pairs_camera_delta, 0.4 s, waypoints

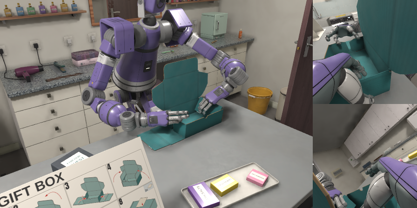R 94 40 1124, 84 -13 53, 54 4 -84, 96, tips 17 -16 121, 21 105 124, 4 108 124, -11 64 124. L 252 21 1273, -20 69 69, 82 -27 51, 51, tips 15 -19 125, 21 -84 125, 4 -86 125, -12 -80 122. Base. Camera 1467, -3 -90 -44

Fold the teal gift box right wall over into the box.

R: position x=+0 y=+2 z=+1 rotation rx=-0.1 ry=+0.1 rz=-0.2 thumb thumb_x=-4 thumb_y=-2 thumb_z=-1 index index_x=+0 index_y=+1 index_z=+0 middle middle_x=+0 middle_y=+0 middle_z=+0 ring ring_x=+0 ring_y=+0 ring_z=+0 | L: position x=+4 y=+1 z=+2 rotation rx=+8.2 ry=-2.7 rz=+4.9 grip=-6 thumb thumb_x=+0 thumb_y=-6 thumb_z=+0 index index_x=+0 index_y=+0 index_z=+0 middle middle_x=+0 middle_y=+0 middle_z=+0 ring ring_x=+0 ring_y=+0 ring_z=+0 | base forward=+0 left=+0 turn_left=+0.0
